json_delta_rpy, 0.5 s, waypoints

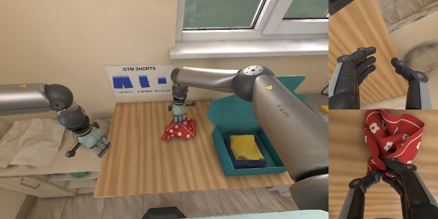R 618 -112 71, -5 -1 -100, -97 -22 5, 0, tips 0 -5 143, 23 3 145, 0 13 147, -23 3 145. L 426 275 148, 0 0 -100, 49 87 0, 32, tips 0 26 145, 23 -24 147, 0 -24 147, -23 -24 147. Base. Camera 135 -3 719, 66 -4 -75, -6 -100 0

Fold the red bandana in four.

{"right": {"position": {"x": -15.1, "y": 7.0, "z": 42.9}, "rotation": {"roll": 0.2, "pitch": -1.3, "yaw": -1.2}, "thumb": {"thumb_x": 0.0, "thumb_y": 6.9, "thumb_z": -3.0}, "index": {"index_x": 0.0, "index_y": 0.0, "index_z": -0.3}, "middle": {"middle_x": 0.0, "middle_y": -9.9, "middle_z": -2.9}, "ring": {"ring_x": 0.0, "ring_y": -0.7, "ring_z": 0.0}}, "left": {"position": {"x": 0.1, "y": 0.1, "z": 0.0}, "thumb": {"thumb_x": 0.0, "thumb_y": -0.4, "thumb_z": 0.3}, "index": {"index_x": 0.0, "index_y": 0.1, "index_z": -0.1}, "middle": {"middle_x": 0.0, "middle_y": -0.1, "middle_z": -0.1}, "ring": {"ring_x": 0.0, "ring_y": 0.1, "ring_z": -0.1}}, "base": {"forward": -0.1, "left": -0.1, "turn_left": 0.0}}
